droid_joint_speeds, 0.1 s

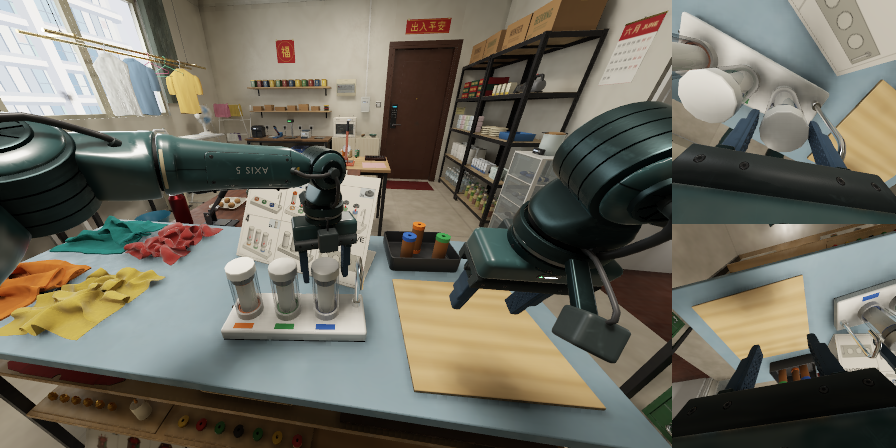R joints 124 64 -87 140 -75 99 -93, 319 -227 204, 34 -7 -94, 20 98 0, 63. L joints 116 6 -108 77 -61 82 73, 474 -19 140, -1 -1 -100, 15 -99 0, 67. Torso joints 296. Base. Head -5 28. Camera 120 -8 433, 88 -8 -46, -9 -100 0

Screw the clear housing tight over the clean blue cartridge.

[0.00, 0.00, 0.00, 0.00, 0.00, 0.00, 0.00, 0.43, 0.14, -0.09, -0.22, -0.06, 0.24, -0.08, 1.81, 0.39, 0.000, 0.000, 0.000, 0.00, 0.00, 0.00]
